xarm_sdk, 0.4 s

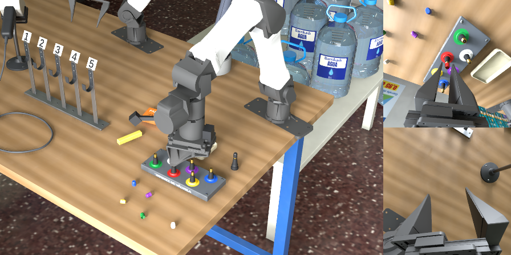R 240 -323 983, 50 21 -84, 70 -67 25, 75. L 442 291 920, 0 0 -100, -88 -48 1, 20. Camera 1230 1158 1887, -56 -57 -60, -72 70 1
right.set_servo_cartesian([240.1, -323.4, 983.4, 163.6, -28.9, 54.4])
right.set_gripper_position(850)
left.set_servo_cartesian([441.6, 291.5, 919.5, 179.7, -0.1, -61.1])
left.set_gripper_position(229)

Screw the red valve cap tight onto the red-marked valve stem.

right.set_servo_cartesian([240.1, -323.3, 983.4, 163.6, -28.9, 54.5])
left.set_servo_cartesian([441.5, 291.3, 919.5, 180.1, 0.4, -67.9])
left.set_gripper_position(75)
